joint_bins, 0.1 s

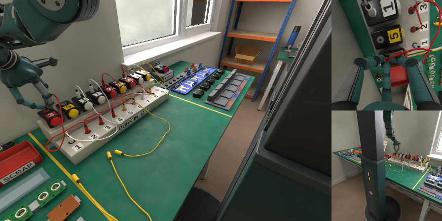R joints -33 42 38 -46 -80 -97, 546 195 153, -4 -15 -99, -72 69 -7, 11, tips 0 -14 152, 12 7 153, -11 6 150. Torso joints 830. Base. Camera -44 304 442, 48 -66 -58, -80 -59 2

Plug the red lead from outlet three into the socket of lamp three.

128 127 131 129 128 128 0 128 128 128 128 128 128 128 128 128 128 128 128 128
